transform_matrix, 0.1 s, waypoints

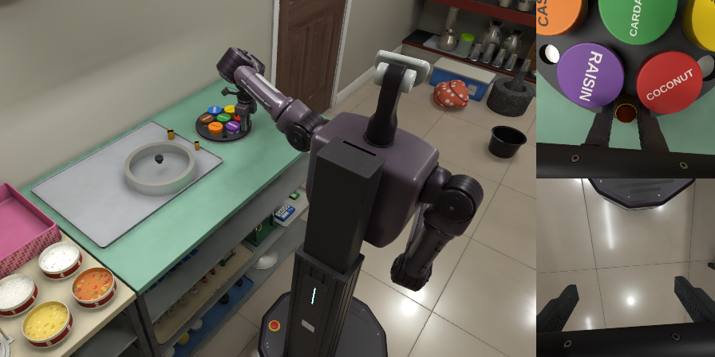R 364 -89 731, 0 0 -100, 0 100 0, 110. L 307 653 835, 0 0 -100, 97 25 0, 27. Base. Camera -812 -277 1851, 60 43 -67, 61 -80 3
right matrix: -1.000 0.000 -0.002 0.364 0.000 1.000 -0.002 -0.089 0.002 -0.002 -1.000 0.731; gripper: 0.110
left matrix: -0.252 0.968 0.002 0.307 0.968 0.252 0.001 0.653 0.000 0.002 -1.000 0.835; gripper: 0.027
base: 0.000 0.000 0.000

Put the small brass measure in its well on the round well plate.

right matrix: -1.000 0.000 -0.001 0.364 0.000 1.000 -0.001 -0.088 0.001 -0.001 -1.000 0.731
left matrix: -0.263 0.965 0.005 0.307 0.965 0.263 -0.003 0.653 -0.004 0.004 -1.000 0.841
